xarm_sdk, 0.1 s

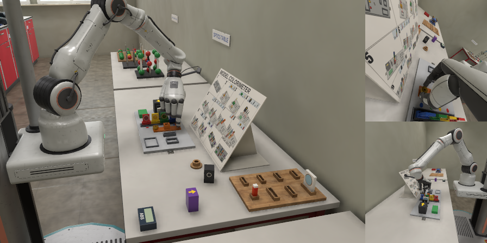R 509 213 48, -1 0 -100, -26 -97 1, 8, tips 21 48 176, 22 89 177, 9 64 89, -15 61 80, -31 59 73. Base. Camera 245 -1022 592, 21 89 -40, 97 -23 -1
arm.set_servo_cartesian([508.6, 213.0, 47.5, 179.7, 0.6, -15.1])
arm.set_gripper_position(48)
arm.move_thumb(20.5, 47.6, 175.7)
arm.move_index(22.3, 89.2, 177.1)
arm.move_middle(9.2, 64.0, 88.9)
arm.move_ring(-14.7, 61.1, 79.7)
arm.move_little(-31.1, 59.4, 72.5)
base.move(0.0, 0.0, 0.0)

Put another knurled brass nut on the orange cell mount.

arm.set_servo_cartesian([508.3, 213.1, 42.6, 179.9, 0.5, -15.2])
arm.set_gripper_position(0)
arm.move_thumb(21.3, 54.6, 173.7)
arm.move_index(23.2, 82.2, 175.2)
arm.move_middle(9.2, 63.4, 89.2)
arm.move_ring(-15.0, 61.6, 79.3)
arm.move_little(-30.0, 58.7, 73.0)
base.move(0.0, -0.1, 0.0)
